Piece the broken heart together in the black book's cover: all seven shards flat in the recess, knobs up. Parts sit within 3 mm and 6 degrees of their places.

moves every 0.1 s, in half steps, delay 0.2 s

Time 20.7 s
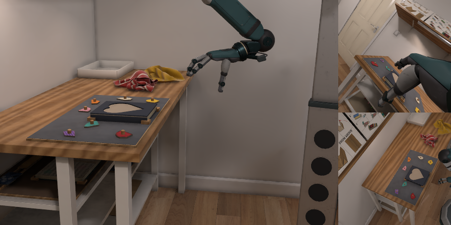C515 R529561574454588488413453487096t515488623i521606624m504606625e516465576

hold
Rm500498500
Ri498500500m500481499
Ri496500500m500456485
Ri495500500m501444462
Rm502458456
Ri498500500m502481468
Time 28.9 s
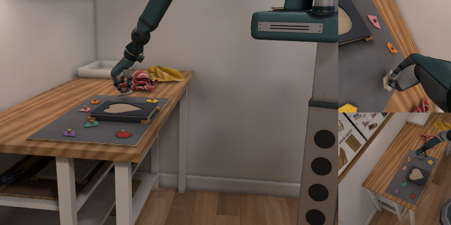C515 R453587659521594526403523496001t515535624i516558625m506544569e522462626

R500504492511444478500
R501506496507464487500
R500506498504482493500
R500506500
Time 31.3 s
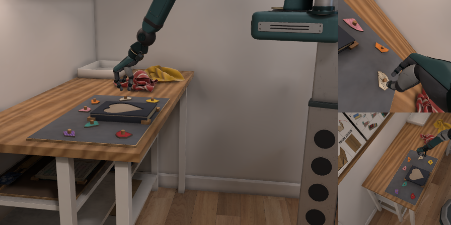C515 R453585661505600504407503537009t515530625i515563626m507544574e524459629

R502502502
hold
hold
hold
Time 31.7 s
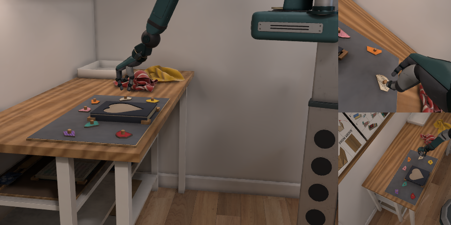C515 R453585661499600500411499545009t515530625i515564626m507544574e524459629

R500504498
R500510498
R501516496
R501522496
R502526498
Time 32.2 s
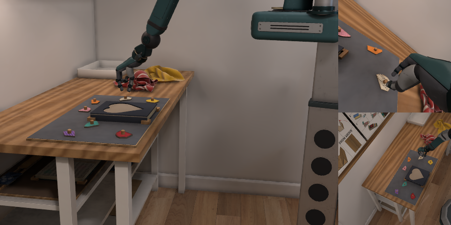C515 R454587661499600500411499545009t515530625i515564626m507544574e524460629

R500524500t500506500i500494500
R500518500
R500512500t500506500i501494500
Rt501505499i501496499m500500499
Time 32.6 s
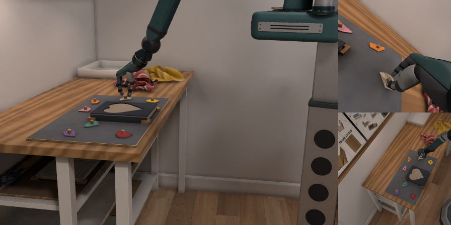C515 R454592660500600500411500545006t515532625i515562626m507544574e523465630

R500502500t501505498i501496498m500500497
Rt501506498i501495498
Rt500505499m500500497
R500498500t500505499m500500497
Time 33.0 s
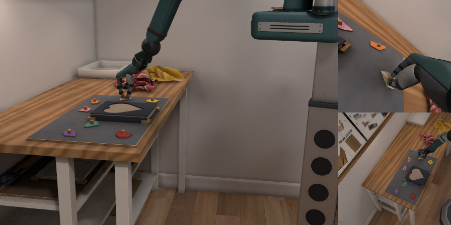C515 R454593660499600500411499545001t515536624i516559625m507544572e523465630

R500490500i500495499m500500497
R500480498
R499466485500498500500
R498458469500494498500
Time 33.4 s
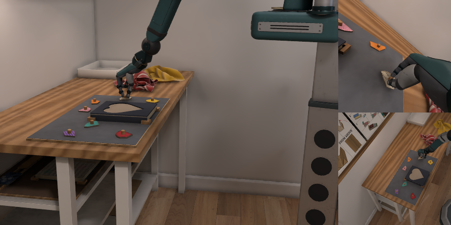C515 R454591660499600500411499545001t515536625i516559626m507544569e523463629

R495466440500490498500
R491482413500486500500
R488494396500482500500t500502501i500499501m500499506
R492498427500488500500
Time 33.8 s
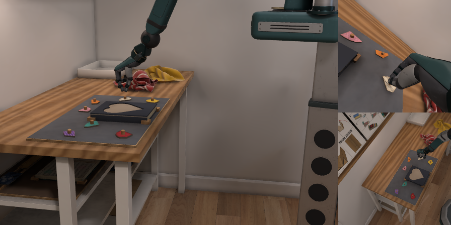C515 R453584648499600500408499538000t515540624i516554624m507544569e522456623

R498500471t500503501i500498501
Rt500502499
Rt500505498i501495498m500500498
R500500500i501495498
